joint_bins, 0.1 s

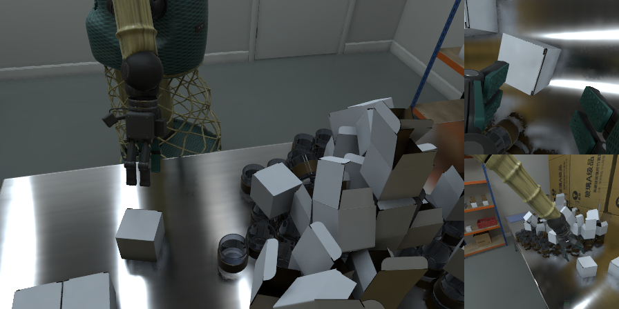R joints 159 20 -40 113 -30 -17 -44, 553 -725 164, 20 -36 -91, -41 81 -41, 80. Torso joints 507. Camera 1022 -1154 768, -37 65 -66, 85 52 4

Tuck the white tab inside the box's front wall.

129 128 128 128 128 127 128 183 128
